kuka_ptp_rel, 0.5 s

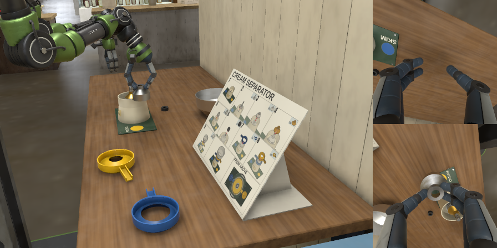R joints -39 3 99 -32 -84 -120, 448 11 192, -5 2 -100, -92 38 5, 23, tips 0 -21 145, 12 19 147, -12 20 146. L joints 30 -1 99 -38 -83 -109, 392 479 163, 0 0 -100, -19 98 0, 46, tips 0 32 145, 12 -31 147, -12 -31 147. Torso joints 814. Base. Camera 245 -1206 545, 27 88 -39, 95 -31 -4

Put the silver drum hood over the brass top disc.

R: PTP_REL {A1 -10.21, A2 10.46, A3 -8.41, A4 0.41, A5 -0.48, A6 -2.75}
R: GRIP(8.7)
L: PTP_REL {A1 -0.01, A2 -0.03, A3 0.05, A4 -0.01, A5 -0.02, A6 0.00}
L: GRIP(45.4)
